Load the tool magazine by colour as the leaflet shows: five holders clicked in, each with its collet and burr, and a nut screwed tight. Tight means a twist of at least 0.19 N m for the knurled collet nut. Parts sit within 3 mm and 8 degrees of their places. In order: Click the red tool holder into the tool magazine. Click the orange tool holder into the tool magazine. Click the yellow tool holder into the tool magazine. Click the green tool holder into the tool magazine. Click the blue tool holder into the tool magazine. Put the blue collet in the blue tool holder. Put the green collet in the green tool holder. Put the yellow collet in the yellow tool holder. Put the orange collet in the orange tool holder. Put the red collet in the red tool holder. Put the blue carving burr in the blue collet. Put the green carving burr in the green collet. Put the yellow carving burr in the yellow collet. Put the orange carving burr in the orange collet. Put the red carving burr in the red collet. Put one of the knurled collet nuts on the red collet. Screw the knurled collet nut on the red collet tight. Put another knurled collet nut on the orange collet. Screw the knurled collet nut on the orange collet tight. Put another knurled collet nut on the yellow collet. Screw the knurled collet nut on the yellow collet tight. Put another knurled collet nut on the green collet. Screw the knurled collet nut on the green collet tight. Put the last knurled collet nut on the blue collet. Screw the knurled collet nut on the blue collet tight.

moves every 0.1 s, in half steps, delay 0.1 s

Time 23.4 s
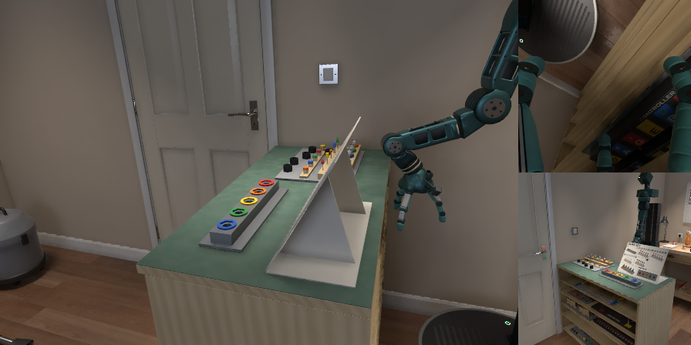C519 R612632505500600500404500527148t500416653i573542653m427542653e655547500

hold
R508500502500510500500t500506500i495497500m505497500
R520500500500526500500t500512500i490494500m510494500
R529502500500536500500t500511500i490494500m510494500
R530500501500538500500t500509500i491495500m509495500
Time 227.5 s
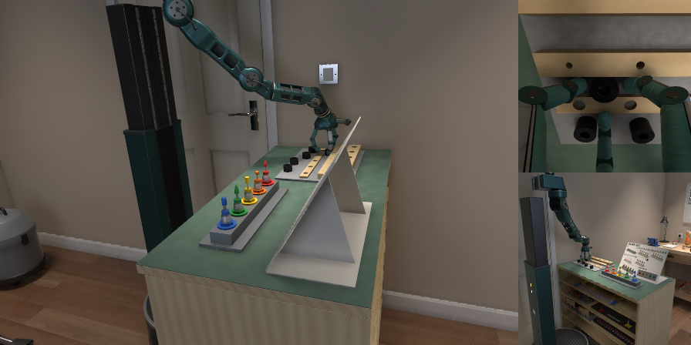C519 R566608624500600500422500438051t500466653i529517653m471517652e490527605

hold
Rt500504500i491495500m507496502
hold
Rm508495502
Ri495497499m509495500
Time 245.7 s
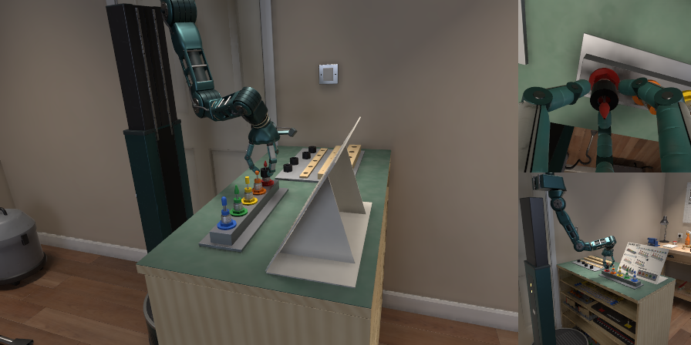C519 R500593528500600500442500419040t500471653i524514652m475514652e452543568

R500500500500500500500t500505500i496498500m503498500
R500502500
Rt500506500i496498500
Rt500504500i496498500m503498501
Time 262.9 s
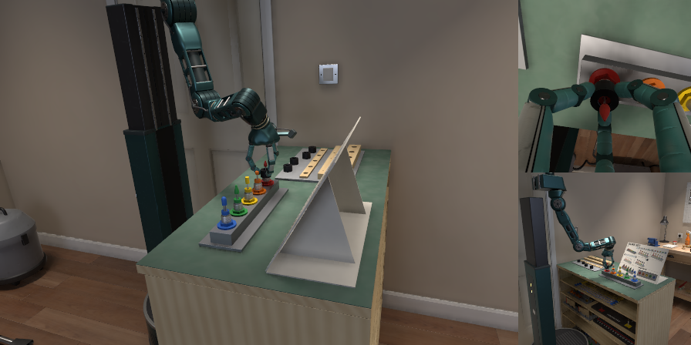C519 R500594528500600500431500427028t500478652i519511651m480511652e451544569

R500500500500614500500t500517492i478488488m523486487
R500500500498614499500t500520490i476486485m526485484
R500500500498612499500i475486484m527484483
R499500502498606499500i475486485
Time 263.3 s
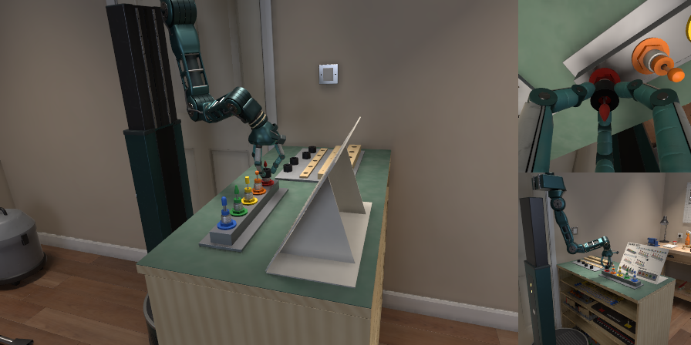C519 R500594528499600501400499501028t500478651i519511651m481511652e444548580

R500500500498594499500
R502498501500558500500
R502498501500522500500
Rt500518491i478487487m523486486
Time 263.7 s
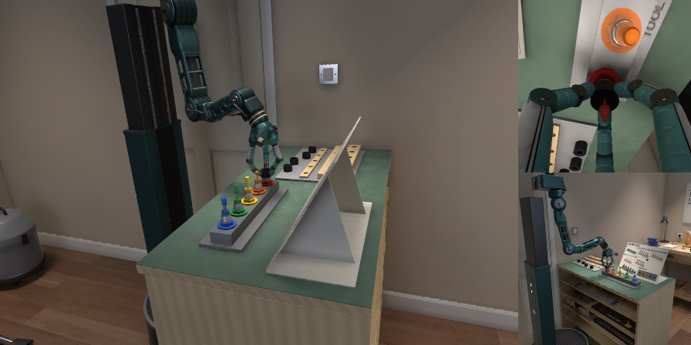C519 R499594528500600500420500560027t500478651i519511651m481511652e442549586

Rt500519491i477487486m525486485
Rt500515493i481489490m520488489
Rt500505498i493496497m507496497
R500498500t500499500i501500500m499500500
R500496500t500499500
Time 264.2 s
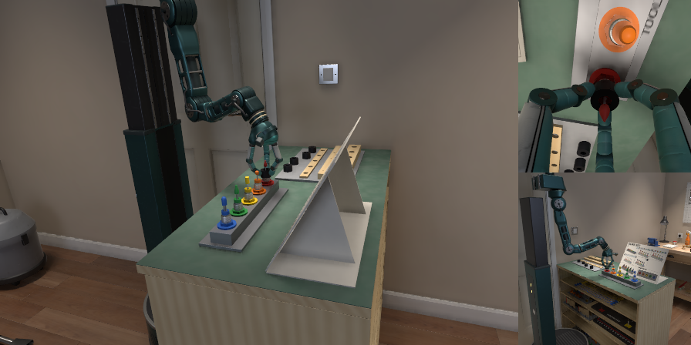C519 R500594528500600500421500561028t500478652i520511651m480511652e442549586

R500498500500492500500t500498500i501501500m499501500
R500498500500454500500t500498500i501501500m499501500
R499500502499412502500t500497500i502501500m498501500
R500500500500390500500
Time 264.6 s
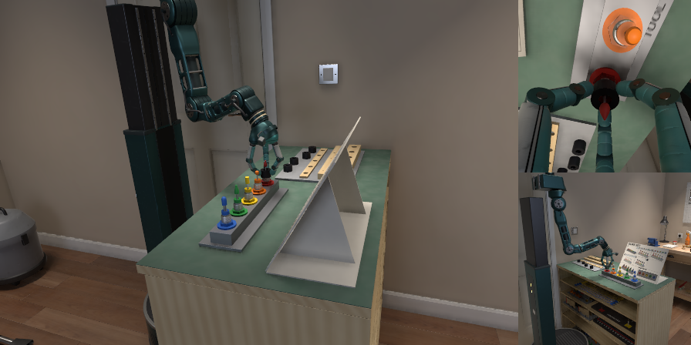C519 R500594528500600500414500550034t500475652i522513652m478512652e442549585

R501500498500386500500
R501500498500386500500m499501500
R501500498502386501500t500499500i501501500m498501500
R501500498502392501500t500498500
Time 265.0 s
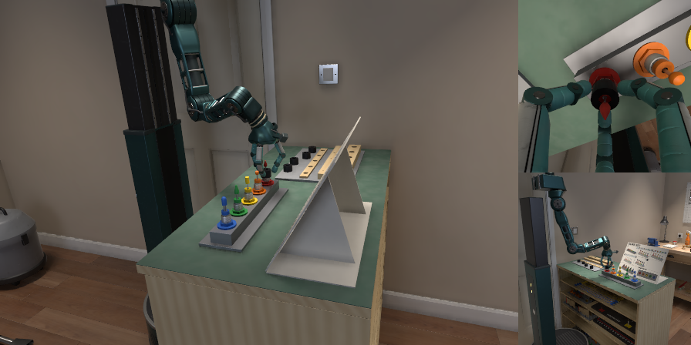C519 R500594528499600499404499472037t500473652i523513652m477513652e446547577

R500498500502406501500
R499500502502442501500i501501500
R500500500
hold
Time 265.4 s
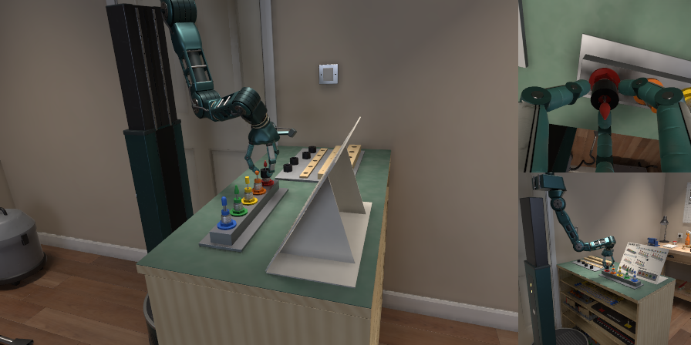C519 R500593528500600499441499420041t500471652i524514652m475514652e452543568

hold
hold
Rt500501500i499499500m502499500
R500502500t500504500i497498500m504498500
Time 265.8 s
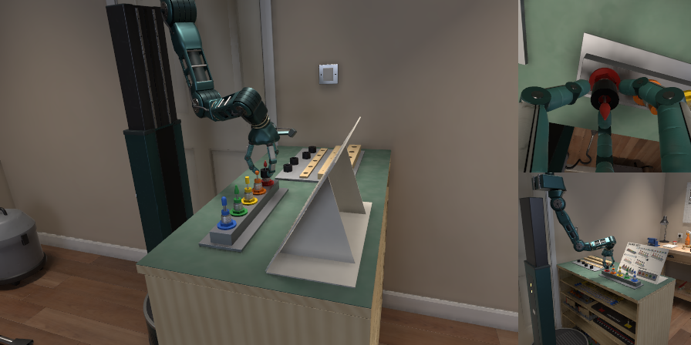C519 R500594528500600500441499419041t500471652i525514652m475514652e452543568

R500502500
Rt500504500i497498500m504498500
Rt500504500i497498500m504498500
R500500500500508500500t500504501i497498501m499500500
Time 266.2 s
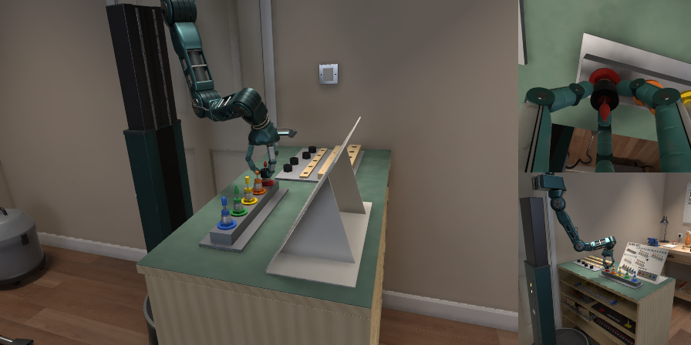C519 R500594528499600500441499419033t500475652i522513652m479512653e452543568

R500502500500546500500t500499500i500500501m502499499
R500502500500588500500t500509496i488493494m515492493
R500500500500610500500t500518491i478487487m525486486
R500498500498614499500t500522489i474485483m528484483
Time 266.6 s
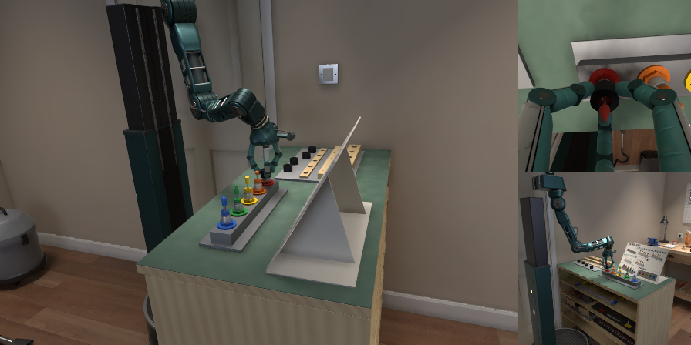C519 R499594528499600500413499451030t500477652i520511652m480512652e449545572

R500498500498614499500t500520490i476486485m526485484
R500498500498612499500
R500498500498606499500m525485485
R500498500498594499500
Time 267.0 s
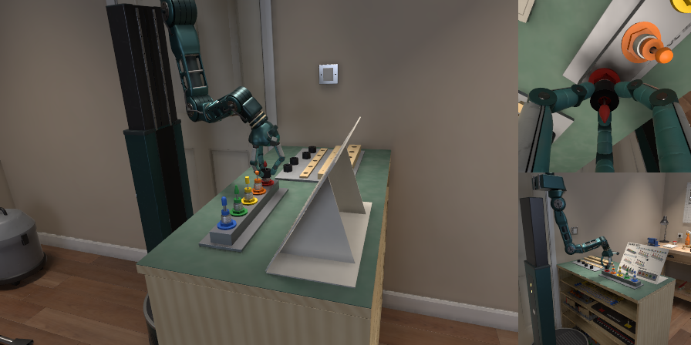C519 R499594528499600501405499530028t500478651i519511652m481511652e443549582

R502498501498558499500
R502498501498522499500
Rt500517492i479488488m522487487
Rt500518491i478487486m524486485
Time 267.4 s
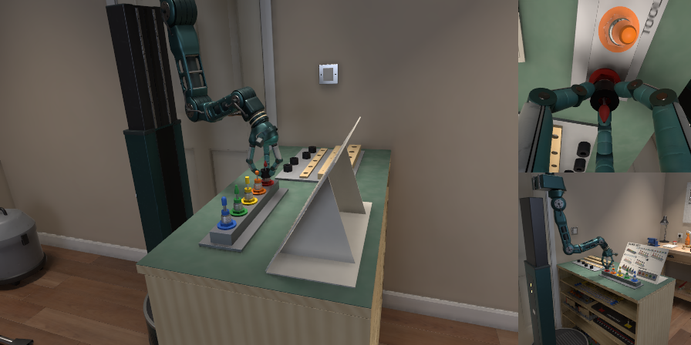C519 R499594528500600500421500562028t500478651i519511652m481511652e442549586

Rt500515494i482489490m519488490
R500496500t500505498i493496497m507496497
Rt500499500i501500500m499500500
R500496500t500499500
R500496500500492500500t500498500i501501500m499501500
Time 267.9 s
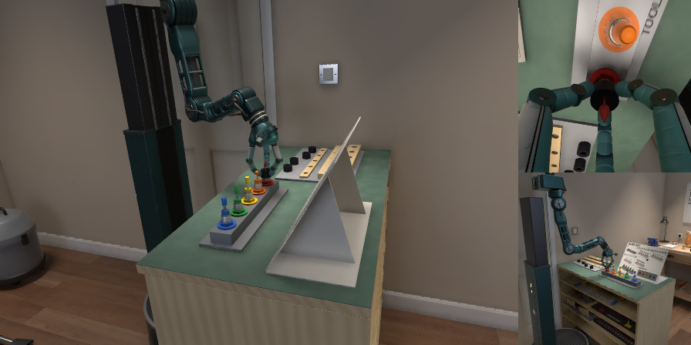C519 R499594528500600500421500561031t500476652i521512652m479512652e442549586

R500498500500454500500t500498500i501501500m499501500
R499500502502412501500t500497499i502501499m498501499
R500500500500390500500t500499500
R501500498500386500500t500499500m498501500
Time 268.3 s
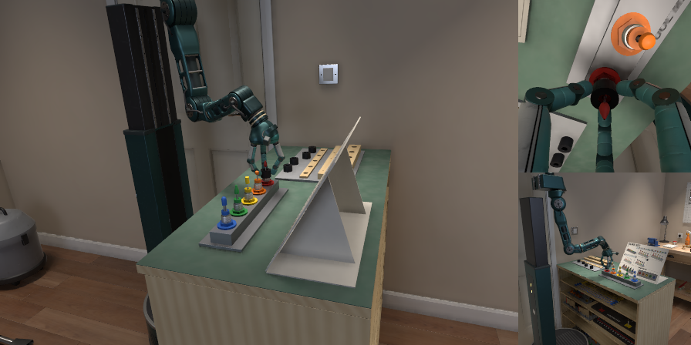C519 R499594528499600500406499533035t500474652i522513652m478513652e443549584

R501500498500384500500i501501500
R501500498502386501500t500498501i501501501m498501501
R500500500503394499500
R500500500503406499500i501501501
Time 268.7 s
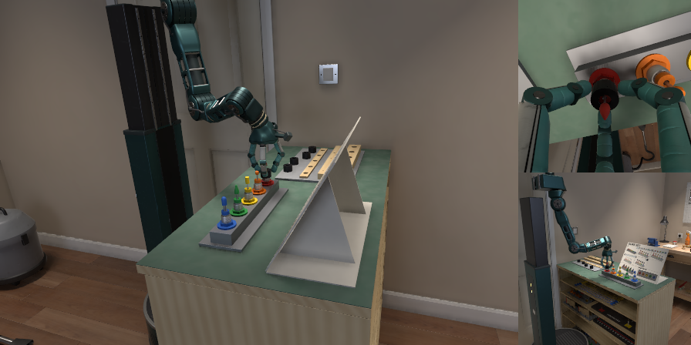C519 R500594528499600499412499452039t500473652i524514652m476514652e448546574

R500500500502442501500t500499500
hold
hold
R499498502500500500500
